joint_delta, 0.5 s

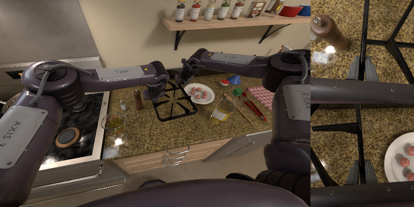R joints 105 40 -122 73 -47 2 -58, 707 -289 1057, 48 4 -88, 9 -100 0, 12. L joints 100 -6 -108 71 -71 -13 -8, 598 -78 1059, 48 5 -87, 9 -100 0, 12. Torso joints 836. Base. Head -10 49. Camera 140 -20 1543, 64 -11 -76, -17 -98 0

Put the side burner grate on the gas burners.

R591479521517417533526489 L611555526573453572517488 B500500500 E499500
